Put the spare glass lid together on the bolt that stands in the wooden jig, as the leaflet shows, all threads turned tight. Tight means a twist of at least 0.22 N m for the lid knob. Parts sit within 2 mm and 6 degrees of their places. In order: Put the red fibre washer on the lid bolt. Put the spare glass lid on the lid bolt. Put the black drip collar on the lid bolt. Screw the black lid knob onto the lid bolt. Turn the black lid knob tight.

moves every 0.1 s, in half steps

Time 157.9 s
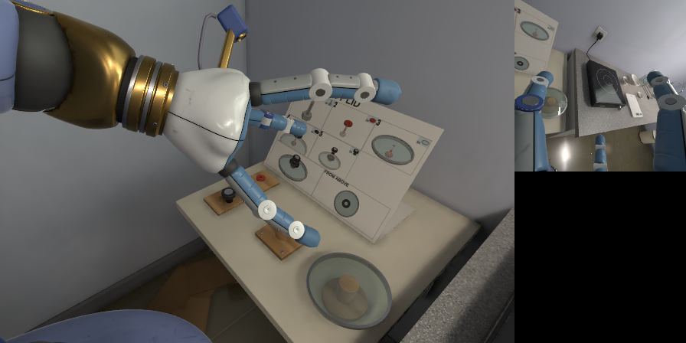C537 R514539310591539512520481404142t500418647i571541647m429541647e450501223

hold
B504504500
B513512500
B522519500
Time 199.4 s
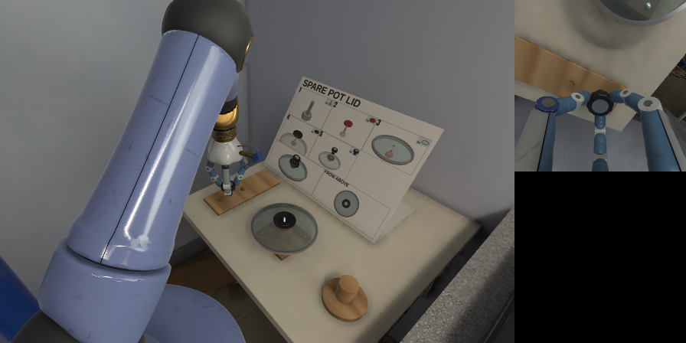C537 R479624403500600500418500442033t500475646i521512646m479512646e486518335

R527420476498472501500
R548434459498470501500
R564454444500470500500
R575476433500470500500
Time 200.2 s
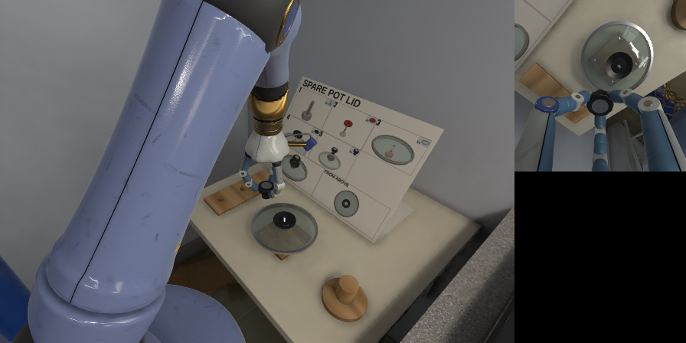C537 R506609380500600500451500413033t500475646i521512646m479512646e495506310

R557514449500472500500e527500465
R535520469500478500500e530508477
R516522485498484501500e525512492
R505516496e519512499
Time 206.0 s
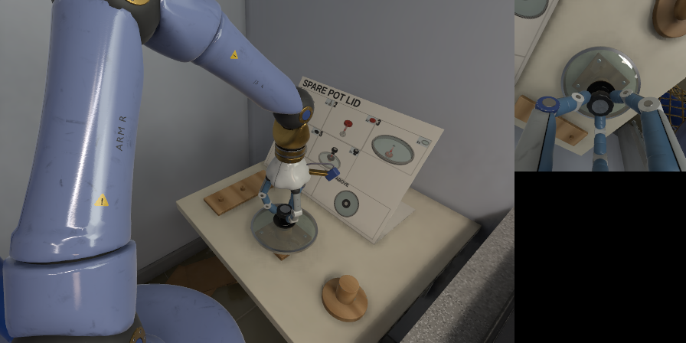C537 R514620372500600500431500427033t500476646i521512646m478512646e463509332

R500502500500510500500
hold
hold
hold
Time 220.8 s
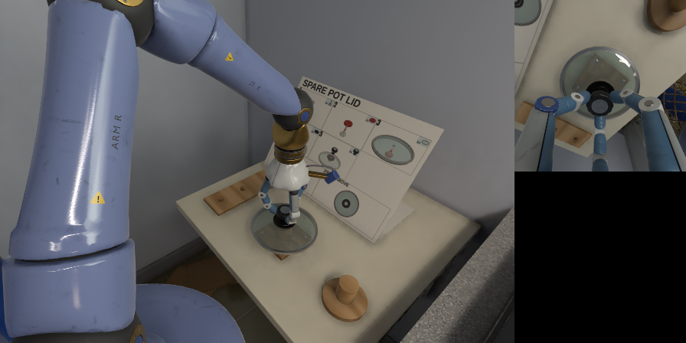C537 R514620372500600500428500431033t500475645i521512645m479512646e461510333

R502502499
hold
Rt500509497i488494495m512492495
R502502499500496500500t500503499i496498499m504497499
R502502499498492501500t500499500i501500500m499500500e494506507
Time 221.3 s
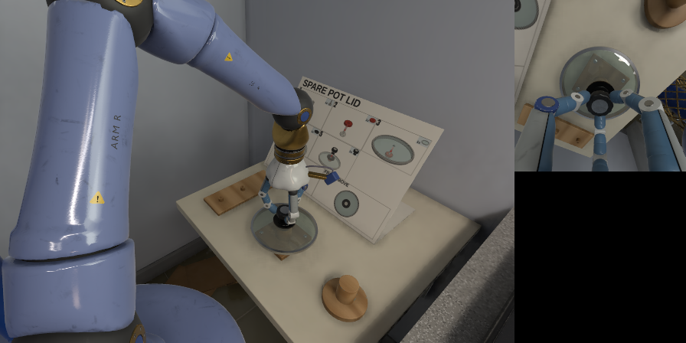C537 R514620372500600500427500431034t500475646i521512646m478512646e461510333

R500502500498488501500t500499500i501500500m499501500e491508510
R500502500500476500500t500498500i502500500m499501500
R500502500500438500500t500498500i502501500m499501500
R500500500500402500500t500497500i503501500m498501500
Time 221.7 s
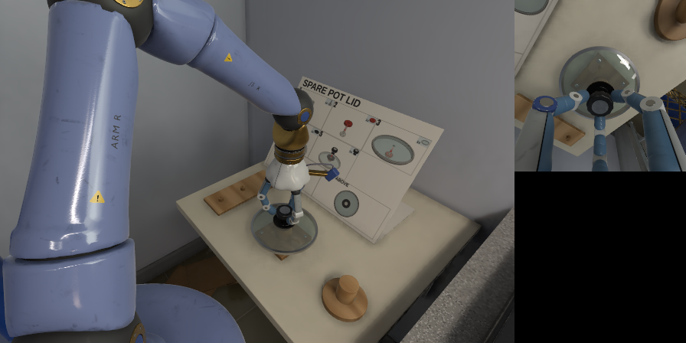C537 R514620372500600499446499416039t500472646i523513646m476513646e461510333

R500498500500386500500t500499500i502501500
R501498497499382503500t500499500m499501500
R502498499499382503500t500499500i502501500m498502500
R500500500501384502500t500498500
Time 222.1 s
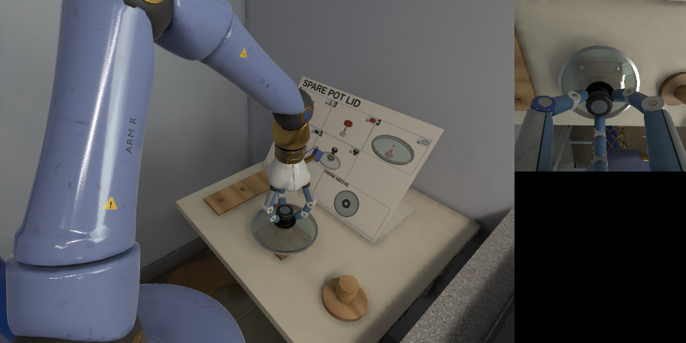C537 R514620372500600499529499404043t500471646i525514646m474515646e468507329

R498500501501382502500t500498501i502502501
R500498500501382502500t500498501e522494485
R500498500501384502500
R499498498501384502500
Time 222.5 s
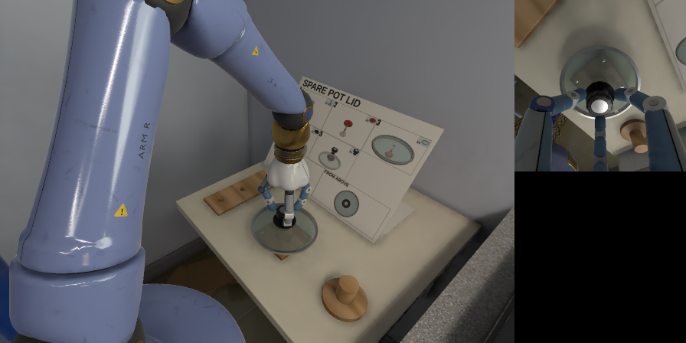C537 R514620372500600499593499462047t500468647i527516647m473516646e473506325

R499498498501384502500
R500500500499382503500
R500500500499384503500
R500498500501382502500
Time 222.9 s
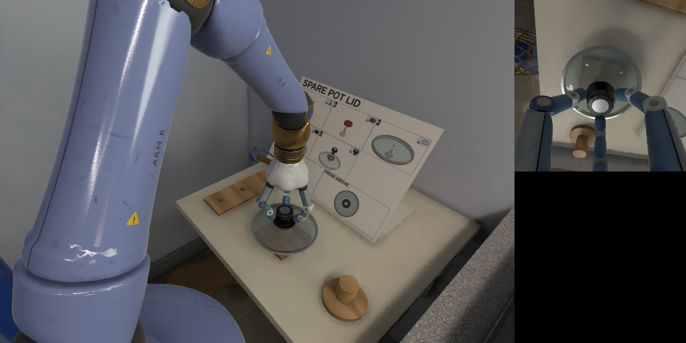C537 R514620372500600499588501547047t500468647i527516647m473516646e478505321

R500498500501382502500
R500500500501382502500
R500500500501384502500
R500498500501384502500
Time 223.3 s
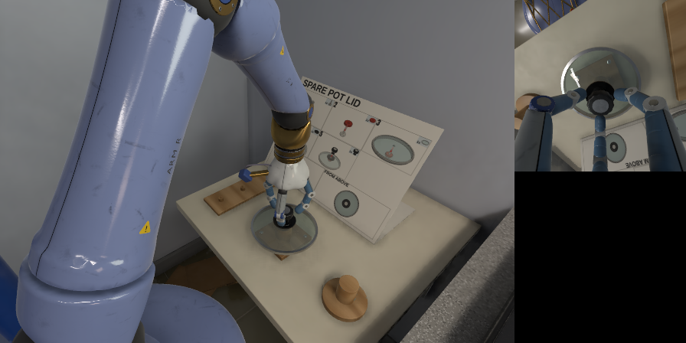C537 R514619372500600499519501598047t500468647i527516647m473516646e484505318

R500498500499384503500
R500500500499382503500
R500500500501382502500e519502488
R499498498501384502500
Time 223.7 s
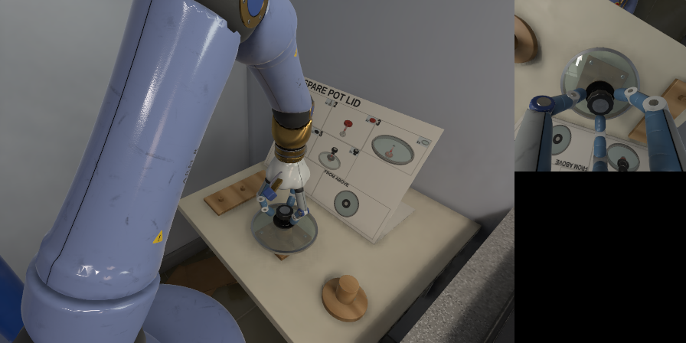C537 R514619372500600499437501577047t500468647i527516647m473516646e489505315

R499498498500382500500
R500498500501392502500
R500500500501432502500
hold
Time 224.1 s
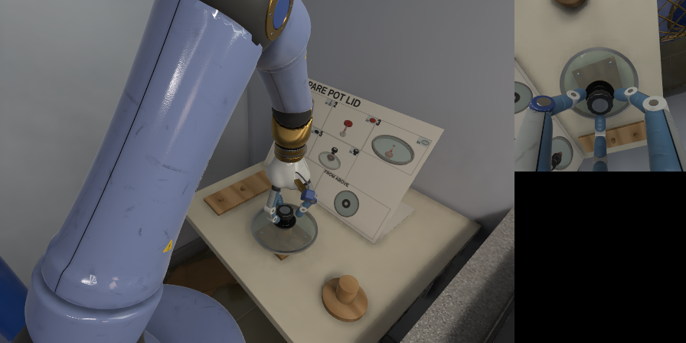C537 R514619372500600499401500515047t500468647i527516647m473516646e493506312

hold
hold
Rt500506500i495497500m504498500
R500500500500504500500t500511500i490494500m509495500
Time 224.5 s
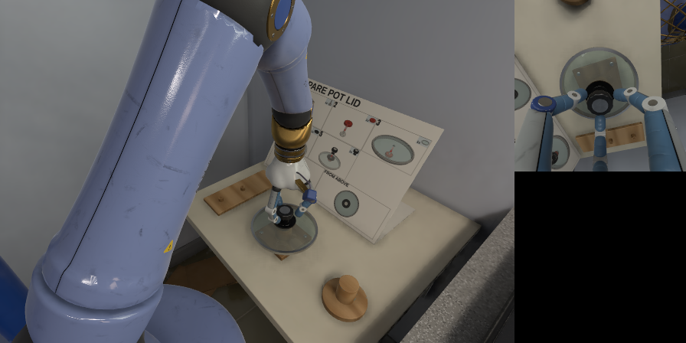C537 R514619372500600499401500514042t500471647i525515647m474515646e493506312

R500500500500508500500t500511500i490494500m510494500
R500498500500514500500t500502499i497498498m503498499
R500500500500524500500t500507496i491494494m508495495
R500502500500542500500t500513493i484491490m515490491
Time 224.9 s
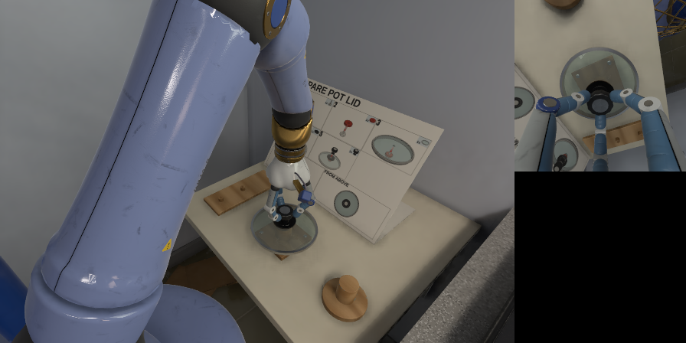C537 R514619372500600499404500529034t500475646i521512646m478513646e493506313

R500500500499564498500t500515493i481490490m517489491
R500500500499586498500t500514494i482491492
R500502500499600498500
R500502500499604498500
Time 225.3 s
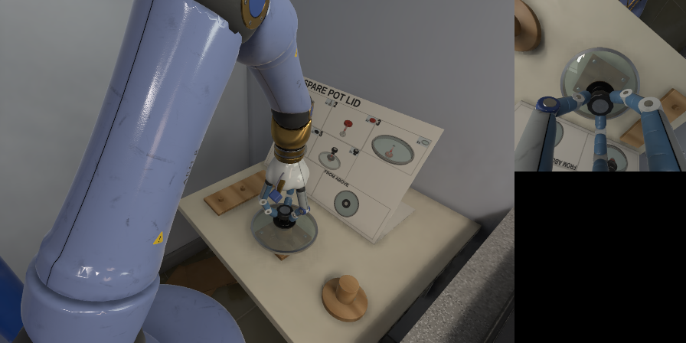C537 R514619372500600499442501581033t500476646i521512646m479513646e489505315

R500502500499604498500m516489492
R502502499499604498500
R502502499499604498500
R502502499499604498500
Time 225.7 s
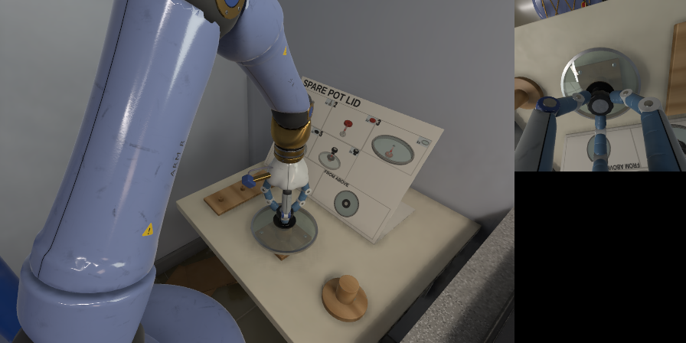C537 R514620372500600499516501599033t500476646i521512646m479513646e485505318

R502502499499604498500
R502502499499604498500
R501502497501604497500
R501502497501604497500
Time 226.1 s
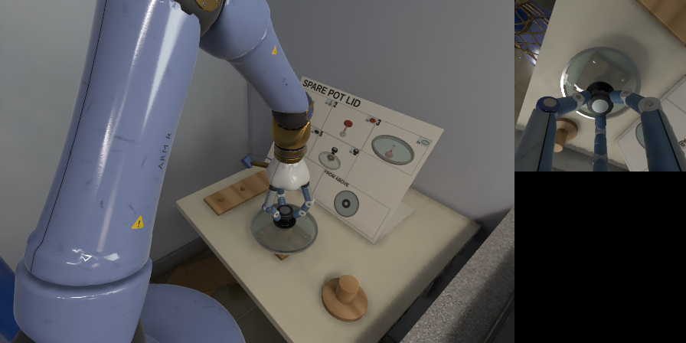C537 R514620372500600499581500558033t500476646i521512646m479513646e480505320

R501502497499604498500
R502502499499606498500
R502502499499604498500m515488492
R501502497499604498500
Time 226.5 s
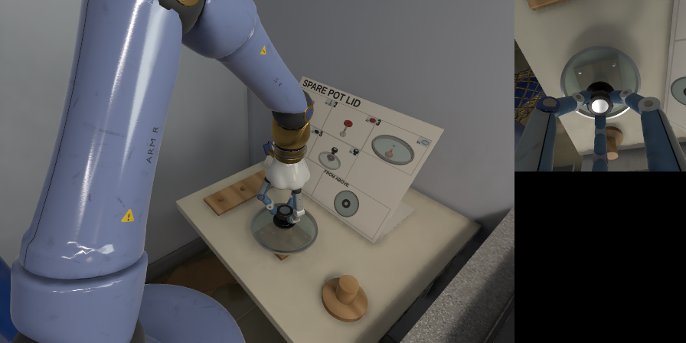C537 R514620372500600499599500484032t500476646i521512646m479512646e476505323

R501502497499604498500
R501502497499604498500
R501504497499604498500
R501502497499606498500
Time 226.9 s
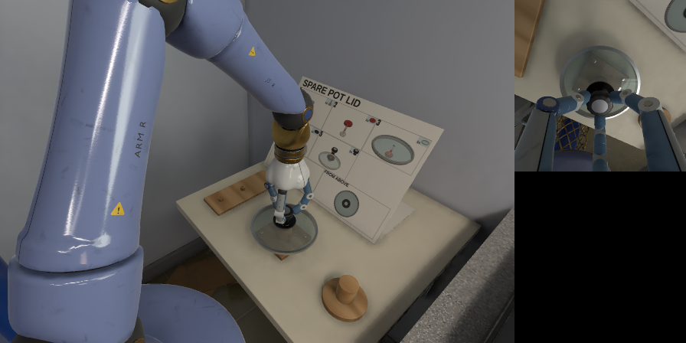C537 R514620372500600499558499418032t500475646i520512646m478512646e471506326

R499502498499606498500
R500502500499604498500
R500502500500604500500
R500502500500604500500
